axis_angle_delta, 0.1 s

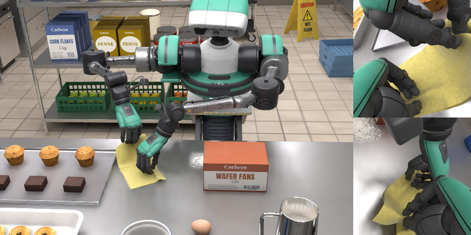R 429 -302 78, -11 -9 -99, 80 58 -15, 0, tips 14 39 125, 21 52 126, 3 49 126, -13 47 122, -28 49 109. L 510 -237 17, -2 2 -100, -52 85 3, 8, tips 15 -37 123, 21 -58 125, 4 -61 125, -12 -56 122, -28 -58 110. Camera 1702 -12 872, -87 -9 -48, -8 100 -4

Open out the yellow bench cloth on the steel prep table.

right gripper: 0.1; thumb: 0.1 1.5 -0.5; index: -0.1 -1.0 -0.3; middle: 0.0 -0.3 -0.2; little: 0.0 0.0 0.0
left position: 0.1 -0.2 0.0; gripper: 0.5; thumb: 0.0 -0.1 0.0; index: 0.0 0.1 0.1; middle: 0.0 0.1 0.0; ring: 0.0 0.0 0.0; little: 0.0 0.1 0.0
